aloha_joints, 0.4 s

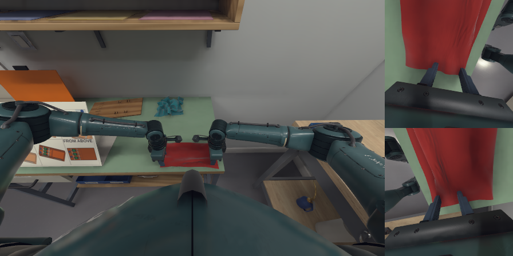R joints 64 29 -94 95 66 -77 -20, 416 -97 15, -1 0 -100, 100 -1 -1, 40. L joints 79 33 -114 99 74 -63 -18, 415 141 16, 1 1 -100, -100 0 -1, 51. Torso joints 470. Base. Head 0 48. Camera 108 0 577, 67 0 -74, 0 -100 0
[1.377, 0.581, -1.984, 1.734, 1.286, -1.103, -0.312, 0.46, 1.114, 0.509, -1.632, 1.665, 1.146, -1.341, -0.345, 0.36, 0.470, 0.000, 0.000, 0.000, 0.000, 0.837]

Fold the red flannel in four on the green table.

[1.377, 0.581, -1.984, 1.734, 1.286, -1.103, -0.312, 0.46, 1.109, 0.524, -1.635, 1.689, 1.137, -1.339, -0.334, 0.39, 0.470, 0.000, 0.000, 0.000, 0.001, 0.837]
